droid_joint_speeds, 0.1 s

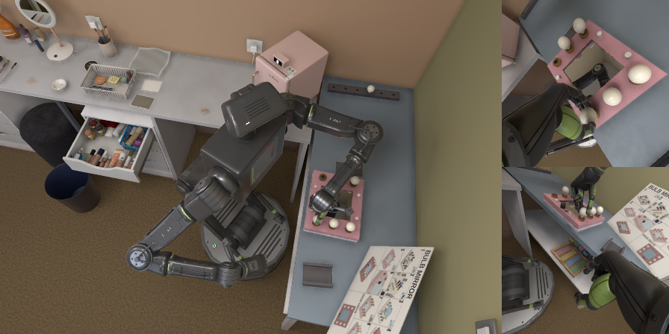R joints -40 57 21 135 86 -62 -24, 237 -244 65, -18 20 -96, 65 76 3, 26, tips 15 18 124, 15 75 126, 6 43 74, -10 40 66, -21 39 59. L joints 90 18 -106 113 90 -89 -158, 349 44 84, 11 -35 -93, 27 -89 36, 28, tips 16 -24 124, 24 -67 125, 6 -68 125, -10 -43 56, -22 -42 51. Torso joints 388. Base. Camera 437 -542 1441, -29 40 -87, 81 59 0

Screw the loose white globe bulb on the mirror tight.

[0.00, 0.00, -0.01, 0.00, 0.00, 0.00, 0.01, 0.73, 0.000, 0.000, 0.000, 0.000, 0.000, 0.000, 0.000, 0.000, 0.000, 0.000, 0.000, 0.000, 0.000, 0.000, 0.000, 0.00, 0.05, 0.01, 0.03, -0.06, 0.03, -0.19, 0.86, 0.000, 0.000, 0.000, 0.000, 0.000, 0.000, 0.000, 0.000, 0.000, 0.000, 0.000, 0.000, 0.000, 0.000, 0.000, 0.000, 0.000, 0.000, 0.00]
